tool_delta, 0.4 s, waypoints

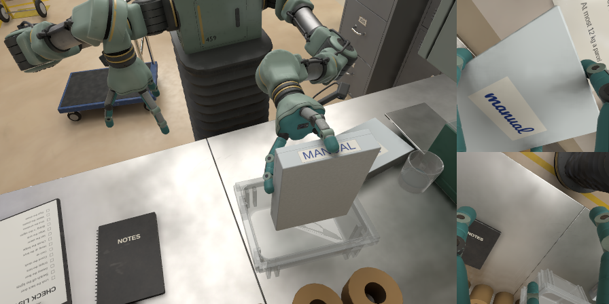R -242 491 548, 0 100 0, 96 0 29, 142, tips 0 -82 147, 71 41 147, -71 41 147. L 123 409 302, 21 10 -97, 1 -99 -10, 142, tips 0 69 149, 78 -37 143, -83 -41 138. Camera 717, -5 76 64, 100 7 0

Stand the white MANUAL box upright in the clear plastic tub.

R500500500500500500500 L505414515495500497492t500495501i467506508m531508510
